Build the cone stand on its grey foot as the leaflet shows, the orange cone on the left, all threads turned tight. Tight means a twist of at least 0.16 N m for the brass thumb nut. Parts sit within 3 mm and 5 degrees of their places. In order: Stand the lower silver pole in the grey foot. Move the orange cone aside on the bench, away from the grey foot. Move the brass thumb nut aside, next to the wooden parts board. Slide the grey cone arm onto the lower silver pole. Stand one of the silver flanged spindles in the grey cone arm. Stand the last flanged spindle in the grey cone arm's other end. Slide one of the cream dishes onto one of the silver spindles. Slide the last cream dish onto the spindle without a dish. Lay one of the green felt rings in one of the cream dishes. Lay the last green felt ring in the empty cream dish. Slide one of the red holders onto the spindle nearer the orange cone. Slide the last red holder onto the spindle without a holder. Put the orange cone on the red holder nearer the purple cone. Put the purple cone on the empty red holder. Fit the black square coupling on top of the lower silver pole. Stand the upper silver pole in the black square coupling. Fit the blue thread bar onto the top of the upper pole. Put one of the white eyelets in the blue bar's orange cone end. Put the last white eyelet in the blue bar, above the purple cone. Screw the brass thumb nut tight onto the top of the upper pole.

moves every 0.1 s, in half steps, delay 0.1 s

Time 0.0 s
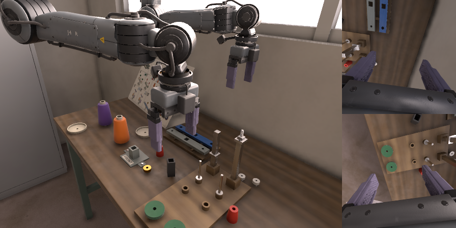C527 R503572356500600500577500564094e419510389 L562565433500600500577500564094e484516480

hold
E490502
E465506
E433511
E409515
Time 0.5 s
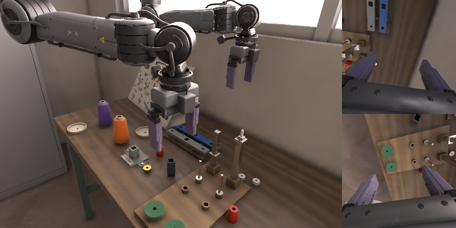C527 R503572356500600500577500564094e419510389 L562565433500600500577500564094e484516480

E402516
E416514
E446509
hold
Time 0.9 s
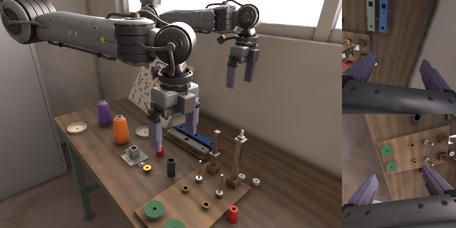C527 R503572356500600500577500564094e419510389 L562565433500600500577500564094e484516480

hold
hold
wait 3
B500499501
B503493505
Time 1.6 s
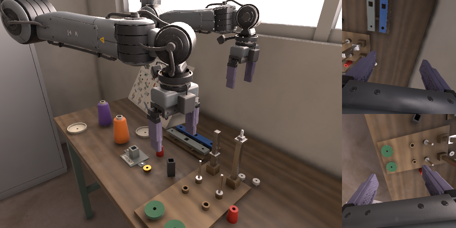C527 R503572356500600500577500564094e419510389 L562565433500600500577500564094e484516480

B508482512
B513469521
B518458529
B521451535
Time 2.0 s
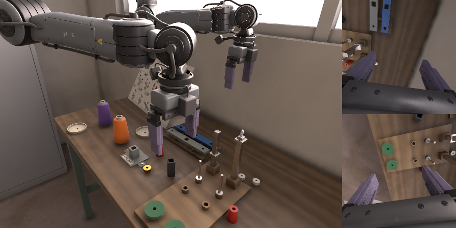C527 R503572352500600500575500566094e418510381 L559565431500600500575500567094e479516474

B523447538
B524446538
B522448536
B519454532
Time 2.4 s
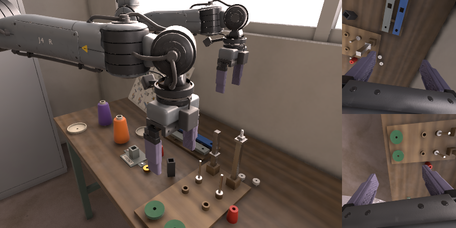C527 R502572337500600500567500574094e415510357 L549565423500600500567500575094e465516457

B516464526
B511475518
B505488509
B501497504
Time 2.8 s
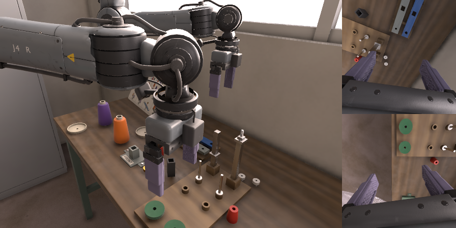C527 R503572327500600500560500580094e414510340 L542565415500600500560500580094e456516443

B500500507
B500498515
B500496524
B500494532
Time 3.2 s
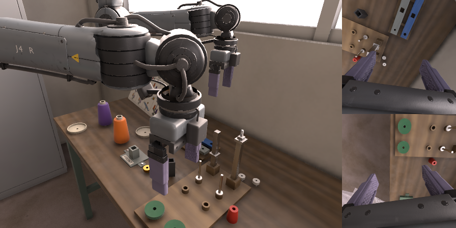C527 R505572329500600500558500581094e415510339 L542565418500600500558500581094e454516443

B500492539
B500491545
B501490551
B501489557
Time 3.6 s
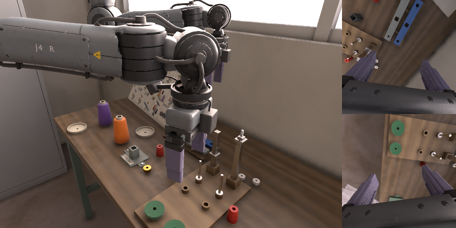C527 R510572337500600500548500588094e420510337 L536565430500600500548500588094e447516445

B501488563
B500488568
B500487572
B501486575
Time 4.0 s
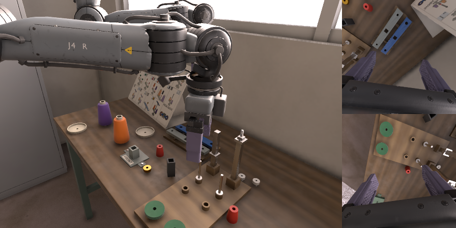C527 R518572352500600500531500595094e430510335 L526565449500600500530500595094e435516446

B501485577
B501485579
B501485581
B501485582
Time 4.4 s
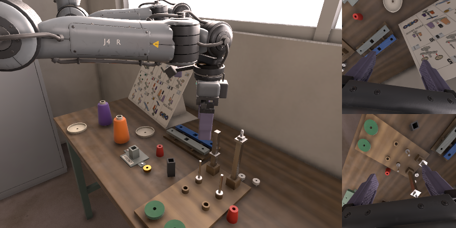C527 R523572373500600500507500600094e441510335 L507565469500600500507500600094e420516444

B501486580
B502486579
B501486578
B501486575
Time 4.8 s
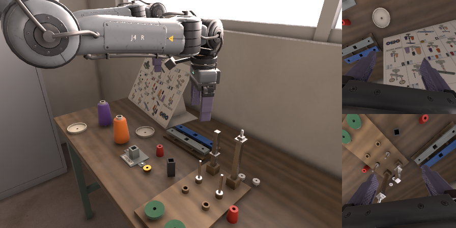C527 R522572396500600500482500598094e453510339 L483565485500600500482500598094e405516439

B501487571
B501487567
B500488562
B500490557
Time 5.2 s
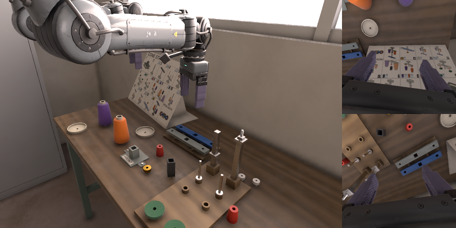C527 R518572415500600500461500592094e463510344 L460565493500600500460500592094e394516431

B501491551
B501492545
B500493538
B500494531
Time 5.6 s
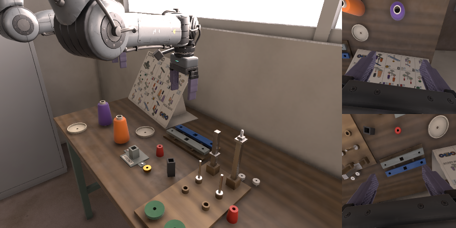C527 R511572428500600500446500584094e469510349 L442565496500600500446500584094e386516424

B500496523
B500497515
B500498508
hold
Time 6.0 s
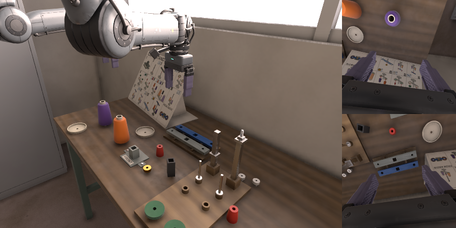C527 R508572434500600500440500580094e471510352 L433565496500600500440500580094e383516420

hold
hold
hold
hold
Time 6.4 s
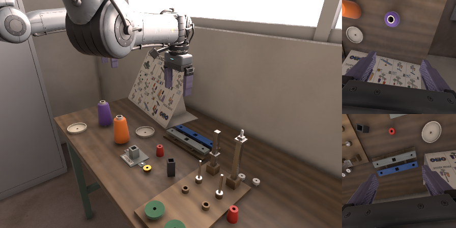C527 R507572434500600500440500580094e471510352 L433565496500600500439500580094e383516420

L503498502
L512492507503502500500
L523486513507504500500
L531478519510506500500
L540472523513506500500
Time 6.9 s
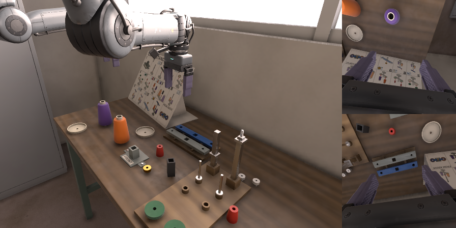C527 R507572434500600500440500580094e471510352 L435563497500600503441498580094e383516422

L549464525514508501500
L556460525517510500500
L561456526520512500500
L565452524522512501500e504492558
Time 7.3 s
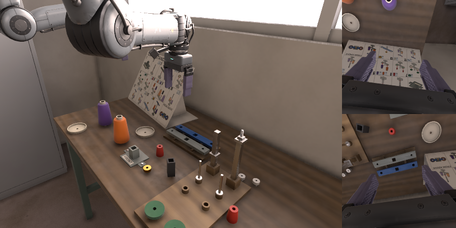C527 R507572434500600500440500580094e471510352 L446556503500599514446488583094e382515432

L564452521524512501500e504488564
L561452519528514503500e498482569
L556456515529514505500
L549460515529514505500
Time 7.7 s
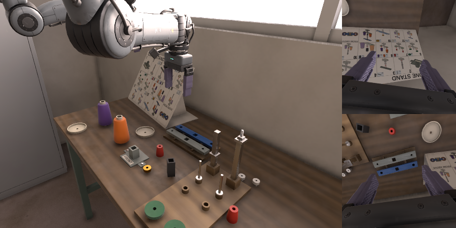C527 R507572434500600500440500580094e471510352 L460545508500594533455471584094e383512447

L538466513529514505500
L523476513531512506500e489460577
L509484514531512509500e488454576
L499490522531512509500e484446578
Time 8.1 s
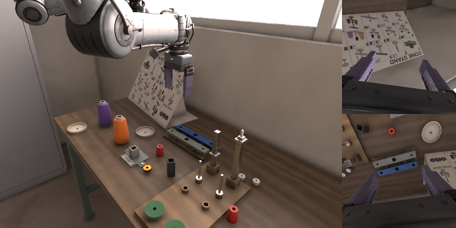C527 R507572434500600500440500580094e471510352 L469538511500584554465449579094e381504465

L495494526530518507500e482440577
L505494526525532507500
L520492520518548506500
L526498509508560509500
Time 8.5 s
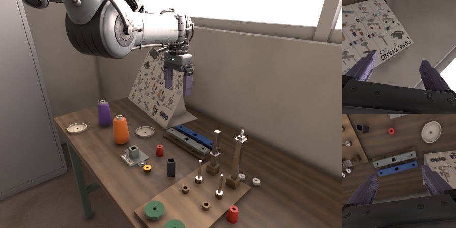C527 R507572434500600500440500580094e471510352 L469536516506569572480430569094e377490483

L516510492499564514500e481420556
L502518471493562520500e486424545
L488524456489558524500e488430536
L471532448485554526500e488436529
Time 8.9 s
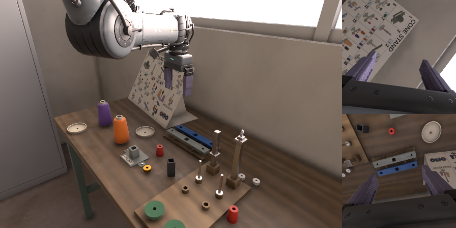C527 R507572434500600500440500580094e471510352 L472537515531570564520429567094e373472496

L451536448483548530500e486440525
L433534452481542531500e483444520
L421532455480536530500e482444514
L410530457479530531500e479450511
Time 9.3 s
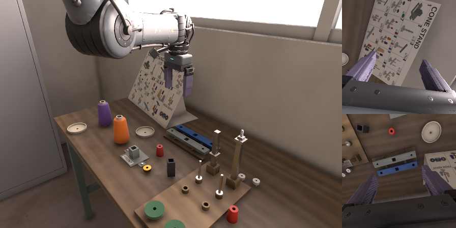C527 R507572434500600500440500580094e471510352 L462544504535584542558445560094e369459502

L406524459477524530500e478458506
L406520462477518527500e478464503
L409516464479516524500e477468500
L417510464480512523500e482470501
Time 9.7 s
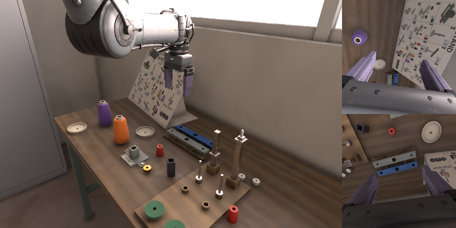C527 R507572434500600500440500580094e471510352 L441550495521595522579471554094e364449503

L425506466481508521500e483480500
L435504470484506518500e484486498
L444502475485506514500e484482498
L457498480487504510500
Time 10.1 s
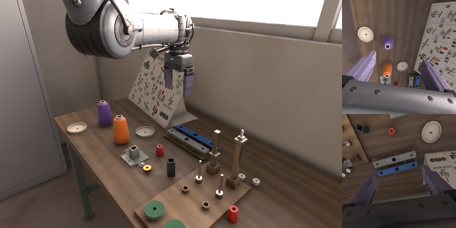C527 R507572434500600500440500580094e471510352 L424552487506600507586491551094e359444503

L471498485491502508500
L482500491
L491500496498500503500
hold
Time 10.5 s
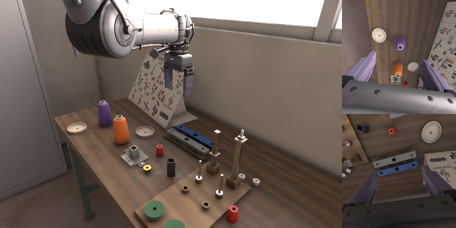C527 R507572434500600500440500580094e471510352 L417551484501600500587499549094e357442502

hold
hold
hold
R503498502501498498500
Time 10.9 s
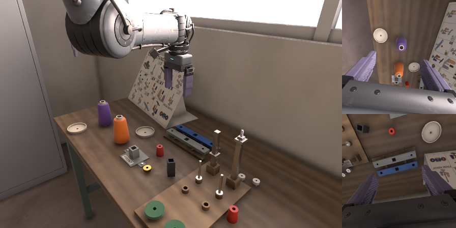C527 R507572434500600500440500580094e471510352 L416551483500600500587500549094e357442502

R509492512504492495500
R519482527507480488500
R530468543512468481500
R539456557515456474500
